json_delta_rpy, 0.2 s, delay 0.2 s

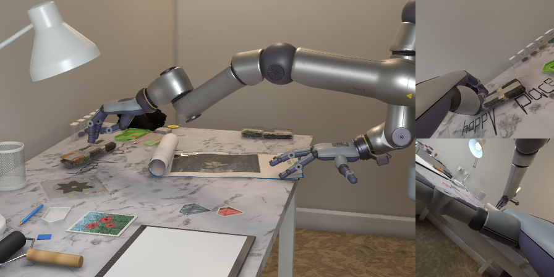R 334 278 715, 35 32 -88, 66 59 47, 106, tips 134 1 35, 30 126 133, 5 158 122, -21 151 116. L 795 540 795, 30 18 -94, -79 -51 -35, 0, tips 25 -79 116, 26 -93 141, 5 -92 145, -15 -90 138. Camera -645 1591 1284, 69 -68 -26, -70 -71 0

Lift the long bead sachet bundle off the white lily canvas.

{"left": {"position": {"x": -0.1, "y": -3.6, "z": -3.8}, "rotation": {"roll": -0.5, "pitch": 0.8, "yaw": -0.4}, "thumb": {"thumb_x": 0.5, "thumb_y": -0.6, "thumb_z": -1.4}, "index": {"index_x": 0.3, "index_y": -3.4, "index_z": -0.5}, "middle": {"middle_x": 0.0, "middle_y": -2.2, "middle_z": -0.5}, "ring": {"ring_x": -1.3, "ring_y": -3.6, "ring_z": 0.0}}}
